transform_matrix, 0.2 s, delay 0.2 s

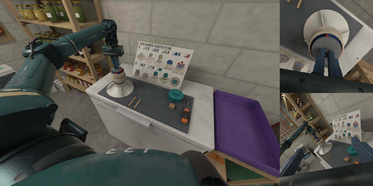R 401 -224 1223, 50 86 -7, 80 -49 -36, 110. L 527 440 1052, 0 0 -100, -33 94 0, 9. Camera 102 39 1355, 63 34 -70, 47 -88 0
right matrix: 0.339 0.795 0.503 0.401 -0.126 -0.492 0.862 -0.224 0.932 -0.355 -0.066 1.223; gripper: 0.110
left matrix: -0.943 -0.334 -0.002 0.527 -0.334 0.943 0.000 0.440 0.002 0.001 -1.000 1.052; gripper: 0.009

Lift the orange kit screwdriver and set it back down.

right matrix: 0.338 0.795 0.503 0.401 -0.126 -0.492 0.862 -0.224 0.933 -0.355 -0.066 1.223
left matrix: -0.942 -0.335 -0.002 0.527 -0.335 0.942 0.000 0.440 0.002 0.000 -1.000 1.055; gripper: 0.020
